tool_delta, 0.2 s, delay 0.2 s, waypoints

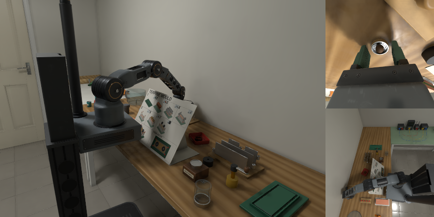R 119 517 1412, 1 100 0, -11 0 -99, 56. Base. Camera 1364, 1 31 95, 100 -2 0

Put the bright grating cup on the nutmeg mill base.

R499500507499500500501 B500500500
